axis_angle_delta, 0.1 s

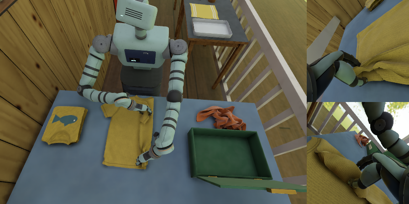R 418 57 830, 1 26 -97, 7 96 26, 35, tips 12 16 104, 18 63 105, 4 63 105. L 703 71 829, 0 0 -100, -49 87 0, 35, tips 12 -16 104, 18 -63 105, 4 -63 105. Base. Camera 875 85 1697, -53 2 -85, -5 100 5

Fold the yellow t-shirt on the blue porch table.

right position: 0.0 -0.9 0.4; rotation: -0.93 0.05 -0.38 1.3; gripper: 4.2; thumb: 0.0 -0.5 0.0; index: 0.0 0.5 0.0; middle: 0.0 0.5 0.0
left position: -0.1 -1.0 0.3; gripper: 4.1; thumb: 0.0 0.5 0.0; index: 0.0 -0.5 0.0; middle: 0.0 -0.4 0.0
base: 0.0 0.0 0.0
